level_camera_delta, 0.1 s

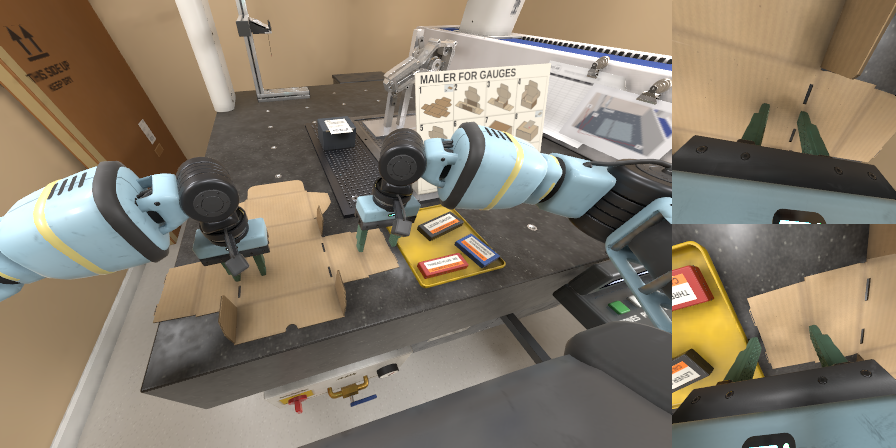R 92 388 320, -6 100 -2, -97 -6 -25, 68. L -178 397 251, 0 100 0, -96 0 -27, 40. Base. Head -14 46. Camera 399, 0 72 70, 100 0 0

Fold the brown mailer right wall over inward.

R500510499500501500500 L497506499500500500501 B500500500 E499500
